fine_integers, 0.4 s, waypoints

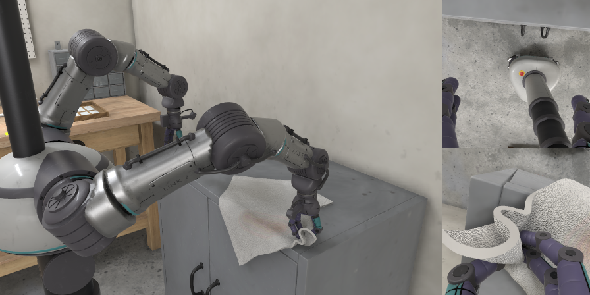R 437 -229 917, 5 -1 -100, -36 93 -3, 0, tips 0 -7 95, 8 7 95, -8 1 98. L 343 171 1014, 0 0 -100, 0 -100 0, 83, tips 0 50 96, 8 -49 97, -8 -49 97. Camera -62 -667 1351, 52 78 -34, 83 -56 -1
43717,-22947,91653,-5619,30451,-306,0,0,-658,9472,760,704,9532,-760,122,9751,34260,17100,101384,31414,11,-4,8320,0,5003,9598,760,-4935,9670,-760,-4935,9670

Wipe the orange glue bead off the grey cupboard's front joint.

43785,-23322,91521,-5617,30472,-319,1,0,2367,6627,760,-1813,7826,-760,-2842,7199,34279,17083,101380,31416,11,-3,8320,0,5003,9598,760,-4935,9670,-760,-4935,9670
